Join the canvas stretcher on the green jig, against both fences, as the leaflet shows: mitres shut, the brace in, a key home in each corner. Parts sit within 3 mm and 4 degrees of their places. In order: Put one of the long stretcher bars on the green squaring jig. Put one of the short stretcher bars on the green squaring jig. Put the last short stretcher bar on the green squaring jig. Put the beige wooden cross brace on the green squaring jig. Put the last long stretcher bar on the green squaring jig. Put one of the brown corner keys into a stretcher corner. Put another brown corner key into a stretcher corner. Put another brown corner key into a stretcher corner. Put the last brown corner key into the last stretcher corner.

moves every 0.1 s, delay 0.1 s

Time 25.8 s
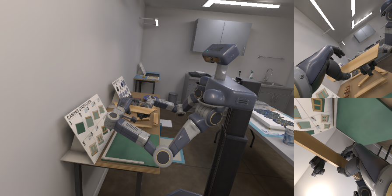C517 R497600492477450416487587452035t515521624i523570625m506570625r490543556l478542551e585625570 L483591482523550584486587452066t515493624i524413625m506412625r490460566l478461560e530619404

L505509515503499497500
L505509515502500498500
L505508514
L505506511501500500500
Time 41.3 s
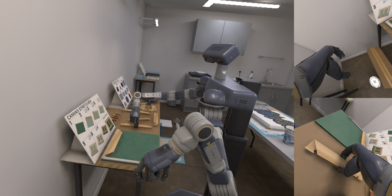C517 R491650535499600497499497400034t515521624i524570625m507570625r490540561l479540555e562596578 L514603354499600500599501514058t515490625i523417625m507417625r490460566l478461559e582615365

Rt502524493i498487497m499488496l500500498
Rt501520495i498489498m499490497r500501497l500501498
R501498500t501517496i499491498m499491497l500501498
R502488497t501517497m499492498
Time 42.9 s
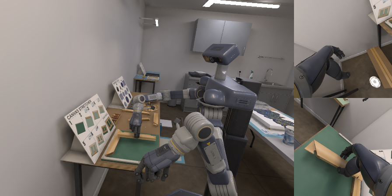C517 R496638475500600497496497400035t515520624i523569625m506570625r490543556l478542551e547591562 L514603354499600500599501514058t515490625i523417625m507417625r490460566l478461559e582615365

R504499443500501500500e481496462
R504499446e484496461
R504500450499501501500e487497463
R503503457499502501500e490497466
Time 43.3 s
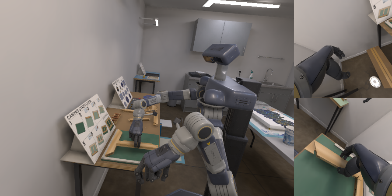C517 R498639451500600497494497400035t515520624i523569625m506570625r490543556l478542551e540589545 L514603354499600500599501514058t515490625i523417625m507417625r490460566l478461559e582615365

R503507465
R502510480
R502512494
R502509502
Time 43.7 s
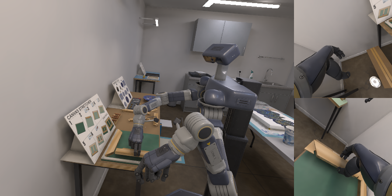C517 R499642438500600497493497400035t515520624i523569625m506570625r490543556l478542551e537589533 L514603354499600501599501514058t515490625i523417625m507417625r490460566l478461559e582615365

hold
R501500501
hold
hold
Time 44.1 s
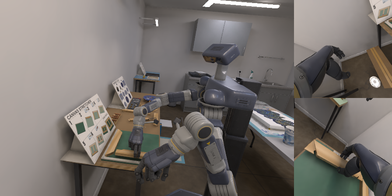C517 R500644439499600497493497400035t515520624i523569625m506570625r490543556l478542551e538591533 L514603354499600500599501514058t515490625i523417625m507417625r490460566l478461559e582615365

hold
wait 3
R501506501
R501511501
R501509499
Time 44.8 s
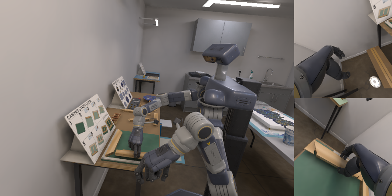C517 R499645439500600497493497400035t515520624i523569625m506570625r490543556l478542551e538591533 L514603354499600500599501514058t515490625i523417625m507417625r490460566l478461559e582615365

R499504497
R499501495
R498499494
R496499495
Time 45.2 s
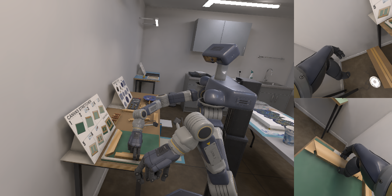C517 R499648437500600497493497400035t515520624i523569625m506570625r490543556l478542551e538593531 L514603354499600500599501514058t515490625i523417625m507417625r490460566l478461559e582615365

R494499497
R492499499
R488499501t502527493i499488497
R486499501
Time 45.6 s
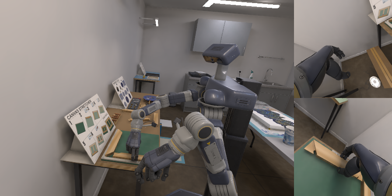C517 R496648436500600497493497400035t515519624i523569625m506569625r490543556l478542551e538592528 L514603354499600500599501514058t515490625i523417625m507417625r490460566l478461559e582615365

R487499500
R488499501t501526493
R488499501
R489499500
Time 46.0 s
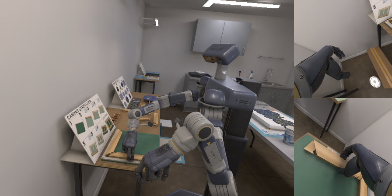C517 R491648436500600497493497400035t515519624i524569625m506569625r490543556l478542551e538592524 L514603354499600500599501514058t515490625i523417625m507417625r490460566l478461559e582615365

R493499500
R494499500t501525494i498489497m500491497
R495499500
R497499500
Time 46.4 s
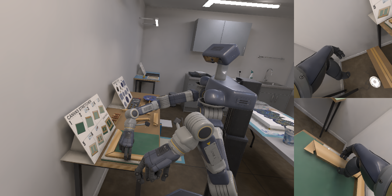C517 R487648436500600497493497400035t515519624i524568625m506569625r490543556l478542551e538591520 L514603354499600500599501514058t515490625i523417625m507417625r490460566l478461559e582615365

R498499499
hold
hold
R500499500
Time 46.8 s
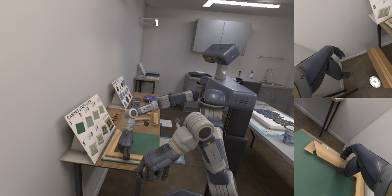C517 R486648436500600497493497400035t515519624i523568625m506568625r490543556l478542551e538591519 L514603354499600500599501514058t515490625i523417625m507417625r490460566l478461559e582615365

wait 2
Rt500513498i500495499m500495499
R500498500t500501500i500500501m500499500
R500497500t500499500i500502500m500502500
R500496500t500498500i500503500m500503500
R501494500t500497500i500504500m500504500e498494500
R502491501t500494500i500510500m500509500r500499502l500499501
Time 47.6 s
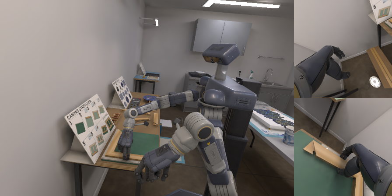C517 R485648436500600497493497400040t515516625i523570625m506570625r490543556l478542551e538591519 L514603354499600501599501514058t515490625i523417625m507417625r490460566l478461559e582615365

R504483506500501500500t500488499i500515500m500515500r500500504l500498504
R506476514500503500500t500492500r500499504l500499503
R511477530500506500500t500496500r500497504l501499505
R518481545500508500500i500503500m500503500r500497504l501499504e506495558
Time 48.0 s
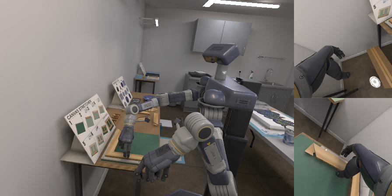C517 R486641439499600497491497400063t515506624i523584626m506584625r490543559l478540554e537588525 L514603354499600501599501514058t515490625i523417625m507417625r490460566l478461559e582615365

R522488554500509500500t500501500r500499504l501499504e513497563
R524494557500510500500r500500504e520500561
R524498558500511499500r500500502l500500502e526502558
R524500559501511499500r500500502e531502554
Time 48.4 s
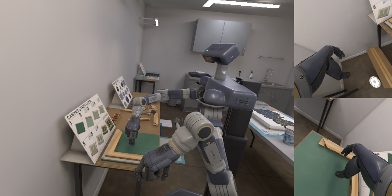C517 R493635461498600497477497403066t515506624i524587626m506587625r490540564l479539559e541587552 L514603354499600501599501514058t515490625i523417625m507417625r490460566l478461559e582615365

R524500559501511499500e536502550
R524500559500511499500e541502547
R524500560500511499500e545501543
R524500560501511499500e549502538
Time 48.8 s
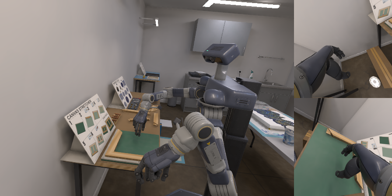C517 R502635486498600497461497408065t515506624i524587626m506587625r490540566l479539560e556587576 L514603354499600501599501514058t515490625i523417625m507417625r490460566l478461559e582615365

R523500560501511499500e552502533
R523500560500511499500e555502528
R524500560500511499500e557501523
R524500559501511499500e557501517
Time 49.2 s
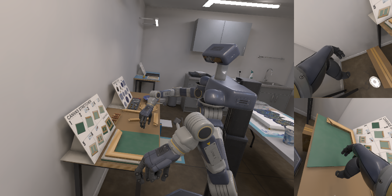C517 R511635513498600498446497416065t515506624i524587626m506587625r490540566l479539560e579588592 L514603354499600501599501514058t515490625i523417625m507417625r490460566l478461559e582615365

R523500559501512499500e556500511
R523500559501514500500e556499506
R523500559501518500500e557498502 L501500500
R523500558500521499500e553499497
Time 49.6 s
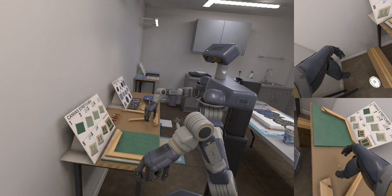C517 R520635539498600499431498428065t515506624i524587626m506587625r490540566l479539560e604589598 L514603354499600501599501514058t515490625i523417625m507417625r490460566l478461559e582615365

R522500556500526499500e548498493
R521500552501530499500e544494492
R517500543501531499500
R514502535501531499500
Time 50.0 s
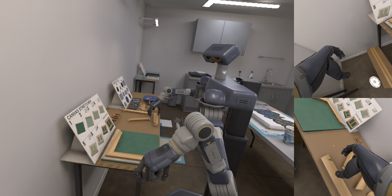C517 R528635563498600500409498459065t515506624i524587626m506587625r490540566l479539560e627588596 L514603354499600500599501514058t515490625i523417625m507417625r490460566l478461559e582615365

R511509528500528499500
R509516522500524499500
R506519514500515500500
R503517506501507500500
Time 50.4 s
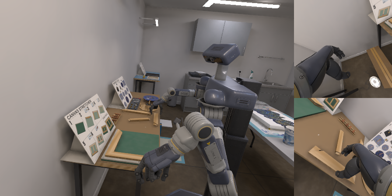C517 R533639577500600500400500500065t515506624i524587626m506587625r490540566l479539560e636589593 L514603354499600500599501514058t515490625i523417625m507417625r490460566l478461559e582615365

R502510502
hold
R501500499500500500500
R501500499
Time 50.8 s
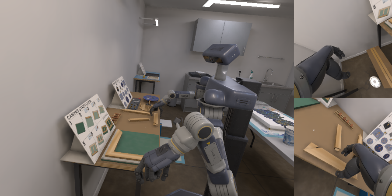C517 R533644579500600501400500507065t515506624i524587626m506587625r490540566l479539560e636593592 L514603354499600500599501514058t515490625i523417625m507417625r490460566l478461559e582615365

hold
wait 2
R500509498t500504500i500497500m500496500e499502500
R499517497t500512500i500489500m500488500
R499516498t500512500m500488500
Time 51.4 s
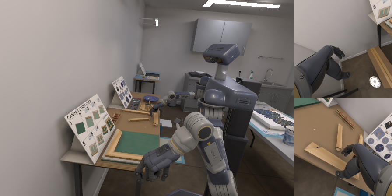C517 R533647578500600500400500506062t515508624i523585626m506585625r490540566l479539560e636593592 L514603354499600500599501514058t515490625i523417625m507417625r490460566l478461559e582615365

R500510499499500501500t500511500i500489500m500488500
R501505499t500510500m500495500
R501502500t500496500i500494500m500495500
R501500500t500499500i500499500m500499500
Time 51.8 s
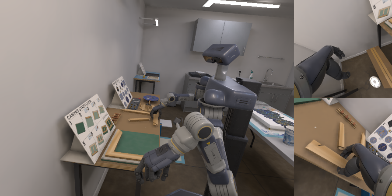C517 R533651577500600500400500506038t515520625i524573626m506573625r490540566l479539560e636596591 L514603354499600500599501514058t515490625i523417625m507417625r490460566l478461559e582615365

Rt501514497i499492498m500492498r500500499l500500499
Rt503532491i499486496m499486495r500500497l501500497
Rt504541485i498480494m499481492
Rt504539485r500500497
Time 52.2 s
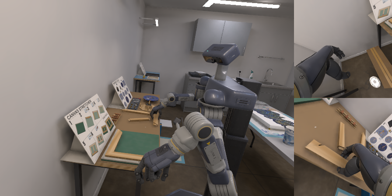C517 R533651577500600500400500506035t515521624i524570625m506570625r490540564l479539558e636596591 L514603354499600500599501514058t515490625i523417625m507417625r490460566l478461559e582615365

Ri498479494m499479492r500500497l501500497
Rt503536487i498480494m499480493
Rt503533489i498481495m500482494r500500497
Rt502528491i498485496m500485495r500500497l500500498
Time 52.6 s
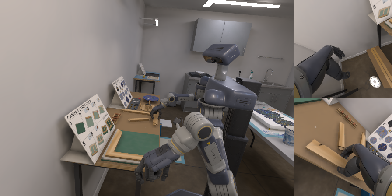C517 R533651577500600500400500506034t515521624i524570625m505570625r490540561l480539555e636596591 L514603354499600500599501514058t515490625i523417625m507417625r490460566l478461559e582615365

Rt502523494i499488497m500488496l500500498
R501498499500499500500t501517496i499491498m499491497r500501497l500500498
R499488496500497500500t501515497i499492498m500492497l500501498
R497476491500494500500t501514497
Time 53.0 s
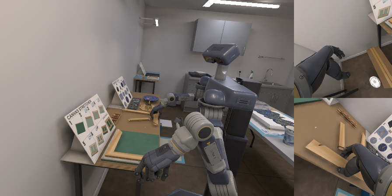C517 R533651577500600499400500505035t515520624i524570625m506570625r491540558l479539553e636596591 L514603354499600500599501514058t515490625i523417625m507417625r490460566l478461559e582615365

R491472477500486500500t501516497r499501499
R484475463500478500500t501522495i499489498m499489497r499502499l500501499
R480483454500472500500t502527493i499487497m499487496e462487515
R478491451500469500500t502529492e457492513
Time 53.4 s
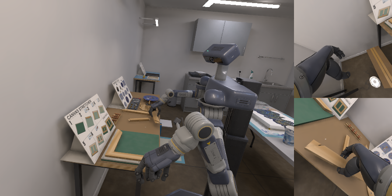C517 R528640565500600500402500480035t515520624i524569625m506570625r490542556l479541551e629590595 L514603354499600500599501514058t515490625i523417625m507417625r490460566l478461559e582615365

R477497449500468500500t502528492m500487495l500501500e450498509
R477499448500468501500t502526493i498488497e447501505
R478499448499468501500t502525494m500488496e445502500
R478499449499469500500t502524494i498489497
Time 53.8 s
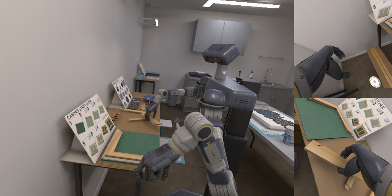C517 R518639542500600500423500437035t515520624i524569625m507569625r490543556l478542551e608588598 L514603354499600500599501514058t515490625i523417625m507417625r490460566l478461559e582615365

R478499449500469500500t502523494m499489496
R478499449500469501500t502522495i499490498e439503482
R480500452499470501500t502521495m499490496e442502477
R481501456500473500500e447503473
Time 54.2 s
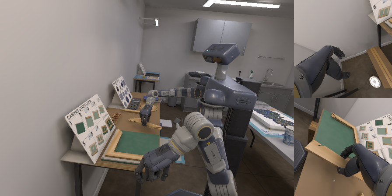C517 R509638519500600500460500408035t515520624i523570626m506570625r490543556l478542551e581589592 L514603354499600500599501514058t515490625i523417625m507417625r490460566l478461559e582615365

R484504462500476500500e455503472
R487508469499481501500t502520495e465503474
R493512482499489501500
R499514495t502522495
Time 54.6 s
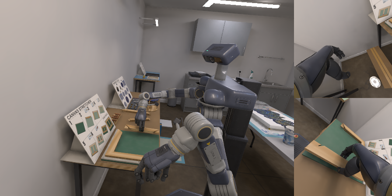C517 R503641503500600499492499400035t515520624i523570626m506570625r490543556l478542551e562590580 L514603354499600500599501514058t515490625i523417625m507417625r490460566l478461559e582615365

R502510502
Rt502524494i499488497m500488496
hold
R500499500
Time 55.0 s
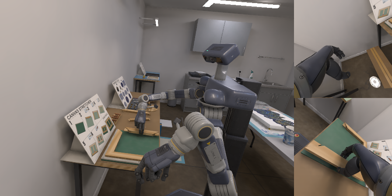C517 R503645503500600499493499400035t515520624i524570626m507569625r490543556l478542551e561593578 L514603354499600500599501514058t515490625i523417625m507417625r490460566l478461559e582615365

hold
hold
hold
R502506501
R502511501
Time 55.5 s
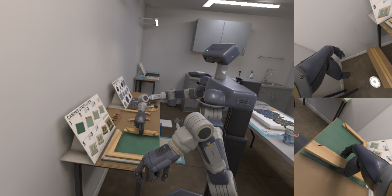C517 R503645503500600499493499400035t515520624i524569626m507569625r490543556l478542551e561593578 L514603354499600501599501514058t515490625i523417625m507417625r490460566l478461559e582615365

R498510502
R493505502
R489501501
R488499501
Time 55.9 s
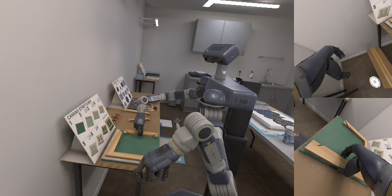C517 R501649504500600499493499400035t515520624i524569626m507569625r490543556l478542551e561595577 L514603354499600500599501514058t515490625i523417625m507417625r490460566l478461559e582615365

R488499502
R489499502
R490499502e492495495
R492499502
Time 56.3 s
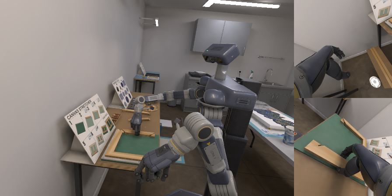C517 R495649504500600499493499400035t515520624i524569626m507569625r490543556l478542551e557595574 L514603354499600500599501514058t515490625i523417625m507417625r490460566l478461559e582615365

R493499502
R494499501
R495499499
R497499498501499500500
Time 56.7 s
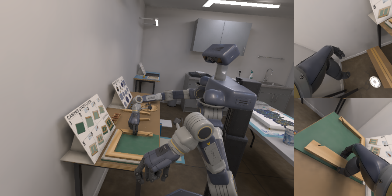C517 R492649504500600499493499400035t515520624i524569626m507569625r490543556l478542551e555593572 L514603354499600500599501514058t515490625i523417625m507417625r490460566l478461559e582615365

R498500497501498500500
R499500497500497501500
R500499498
R500499499t501523494i499489497m499490496
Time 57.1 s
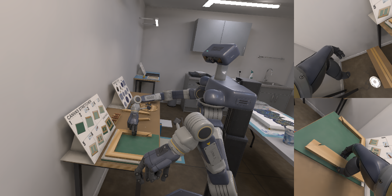C517 R490649503500600500496500400035t516520624i524569626m507569625r490543556l478542551e553593569 L514603354499600500599501514058t515490625i523417625m507417625r490460566l478461559e582615365

hold
hold
R500499500500499500500t500524494
Rt499525494i498488497m499489497
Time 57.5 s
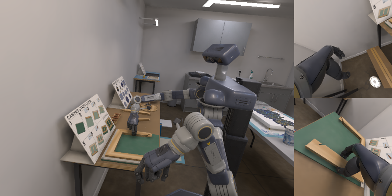C517 R490649502500600500496500400035t517520624i524569625m507569625r490543556l478542551e553593569 L514603354499600500599501514058t515490625i523417625m507417625r490460566l478461559e582615365

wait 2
Rt499513498i499494499m500495498
Rt501500500i501500500m500500499
R500498500t500499500i501502500m500502500
R501497500t500498500i500503500m500503500
R502494501t499497500i500504500m500504500
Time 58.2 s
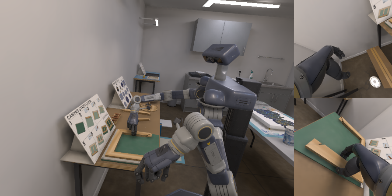C517 R490649502500600500497500400039t518517625i524571626m506570625r490543556l478542551e552593569 L514603354499600501599501514058t515490625i523417625m507417625r490460566l478461559e582615365

R502490502t499493500i500509500m500509500r500499502l500499501
R504482504t498494500i500509500m500510500r500497503l500500503
R508475509t498496500r500498506l500499504e504488510
R518471521500498500500t499499500r500499504l501497504e513486520
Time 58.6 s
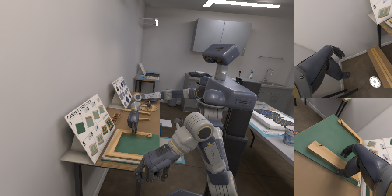C517 R491643503500600500497500400054t516511625i524580626m506580625r490541558l478541553e553591570 L514603354499600501599501514058t515490625i523417625m507417625r490460566l478461559e582615365

R528471533500497500500r500500503l501498505e522488527
R534476542500496500500r500500502e531493530
R537481546500496500500t499501500r500500502e536495529
R539484548500496499500r500500502l500500502e540497527
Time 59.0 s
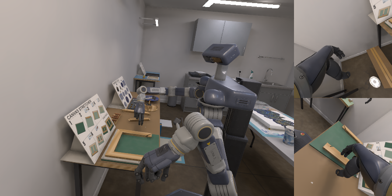C517 R502632518499600500502500400056t516511625i524581626m506582625r490540563l478539558e562586582 L514603354499600501599501514058t515490625i523417625m507417625r490460566l478461559e582615365

R539486548500495499500r500500502e540497523
R536488544500495499500r500500502e538496519
R532490539500496499500r500500502e533497514
R524493529l501500500e524498509
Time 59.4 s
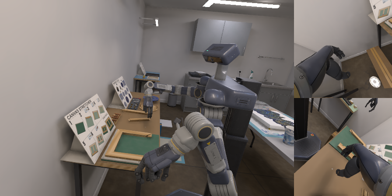C517 R517626539499600500508500400055t515512625i524581626m506582625r490540565l478539560e579585593 L514603354499600501599501514058t515490625i523417625m507417625r490460566l478461559e582615365

R516495519500498500500
R508497509
hold
hold
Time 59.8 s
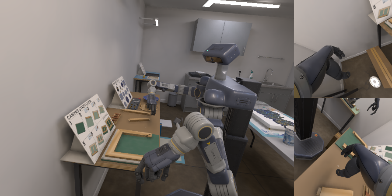C517 R522624546499600500510500401055t515512625i524581626m506582625r490540566l479539560e587584596 L514603354499600500599501514058t515490625i523417625m507417625r490460566l478461559e582615365

hold
hold
B503498502
B511491509
